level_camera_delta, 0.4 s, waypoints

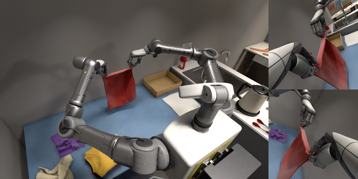R 23 641 999, -25 97 -1, -97 -25 -3, 1, tips 18 48 132, 26 65 136, 7 65 136, -12 58 131. L -170 643 880, 12 97 23, -46 26 -85, 0, tips 18 -45 133, 27 -59 136, 7 -58 135, -12 -52 132. Base. Camera 1081, 4 66 75, 100 -5 0

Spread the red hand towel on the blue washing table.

R500500500500499500499t501517492i497484494m500491496r500501500 L499501500500500500500t502478490i495516493m499508496r500499500 B500500500
